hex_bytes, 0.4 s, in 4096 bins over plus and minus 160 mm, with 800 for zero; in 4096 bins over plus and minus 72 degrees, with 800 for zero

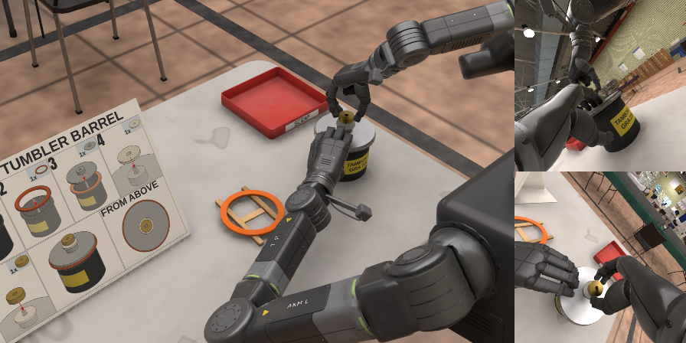R 200 912 1240, 0 100 -1, -85 1 52, 30, tips 14 23 125, 25 69 126, 7 69 126, -10 43 56, -22 41 51. L 188 977 1170, 25 60 76, -21 80 -56, 60, tips 15 -9 125, 21 -84 125, 4 -85 125, -13 -85 122, -27 -87 109. Base. Camera 1062, 0 66 75, 100 -1 0

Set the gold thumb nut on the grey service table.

80380A812802804D269488057D88017F58458017FE82C7FD8017E48508057F084C8008008008008008008728008008008008008008077F580C800800800800800800800800800
